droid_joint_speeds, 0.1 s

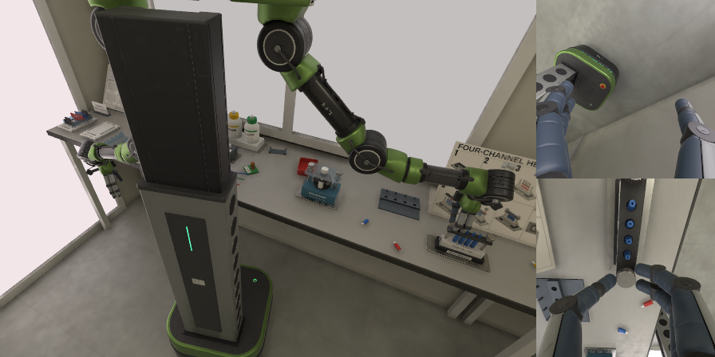R joints 97 40 52 39 -93 89, 70 -835 970, -1 0 -100, -100 9 1, 23, tips 0 -20 145, 12 20 147, -12 20 146. L joints 80 -1 77 33 -66 122, 195 548 765, -4 -24 -97, 87 47 -15, 126, tips 0 75 145, 12 -74 147, -12 -74 147. Torso joints 744. Base. Camera -686 -319 1663, 77 13 -63, 19 -98 4

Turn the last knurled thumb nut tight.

[-0.03, 0.11, -0.21, -0.09, -0.11, -0.35, 0.81, 0.000, 0.000, 0.000, 0.000, 0.000, 0.000, 0.000, 0.000, 0.000, 0.00, 0.00, 0.00, 0.00, 0.00, 0.00, 0.00, 0.000, 0.000, 0.000, 0.000, 0.000, 0.000, 0.000, 0.000, 0.000, -0.001, 0.000, 0.000, 0.00]
